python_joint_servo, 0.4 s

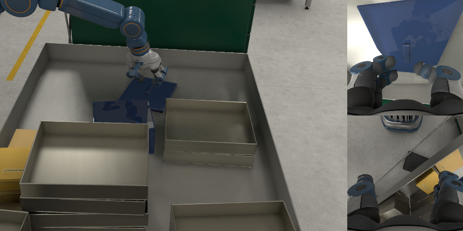R joints -30 38 6 90 -22 66 -44, 445 55 918, 0 0 -100, 0 100 0, 115, tips 0 -72 116, 15 70 117, -15 70 117. L joints 42 58 -18 38 -9 56 -16, 449 715 749, 3 30 -95, -87 -46 -17, 29, tips 0 27 108, 15 -25 109, -15 -25 109. Torso joints 30. Camera 1359 -158 1491, -55 61 -57, 71 70 6
right.servo_j([-0.519, 0.660, 0.098, 1.568, -0.381, 1.152, -0.770])
right.gripper.move(0.115)
right.move_thumb(0.000, -0.072, 0.116)
right.move_index(0.015, 0.070, 0.117)
right.move_middle(-0.015, 0.070, 0.117)
left.servo_j([0.728, 1.015, -0.315, 0.662, -0.161, 0.972, -0.272])
left.gripper.move(0.029)
left.move_thumb(0.000, 0.027, 0.108)
left.move_index(0.015, -0.025, 0.109)
left.move_middle(-0.015, -0.025, 0.109)
torso.move(0.030)

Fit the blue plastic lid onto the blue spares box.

left.servo_j([0.736, 1.060, -0.315, 0.647, -0.160, 0.943, -0.262])
left.move_index(0.015, -0.025, 0.110)
left.move_middle(-0.015, -0.025, 0.110)
